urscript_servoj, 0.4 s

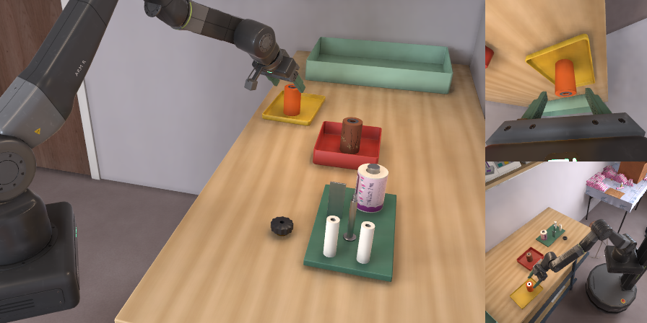R joints -30 55 58 7 24 -9, 770 348 878, 57 38 -72, -56 83 0, 75. Torso joints 361. Base. Camera 253 -861 1372, 26 83 -49, 95 -30 0
servoj([-0.5241, 0.9543, 1.0061, 0.1143, 0.4230, -0.1577])
rq_move(82)
set_torso([0.361])
set_base([0.000, 0.000, 0.0000])

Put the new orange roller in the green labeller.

servoj([-0.5254, 1.0441, 0.9185, 0.1126, 0.4189, -0.1550])
set_base([0.000, 0.000, 0.0001])
